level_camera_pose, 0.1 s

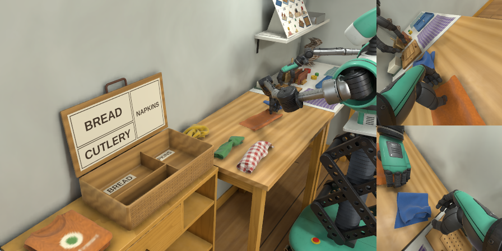R 590 793 2058, -2 100 0, -98 -2 19, 30, tips 15 24 124, 21 69 126, 4 69 125, -12 70 122, -27 72 109. L 489 889 1872, -4 100 -4, -70 -5 -71, 37, tips 15 -21 124, 21 -72 125, 4 -73 125, -13 -74 122, -28 -75 109. Base. Camera 1712, 0 46 89, 100 0 0
R647698765498600500402498519030t500500500i500500500m500500500r500500500l500500500 L622722718496600496430495429037t500500500i500500500m500500500r500500500l500500500 B500500500

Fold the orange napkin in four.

Rt500499500i500501500 L622725718496600496430495429037
